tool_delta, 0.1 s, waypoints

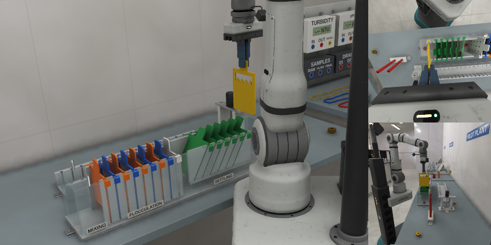R 158 287 1253, 0 100 -1, -83 -1 -55, 3. Base. Camera 1422, -2 35 94, 100 7 0

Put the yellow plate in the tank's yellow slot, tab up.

R502500532499501500497 B501500500
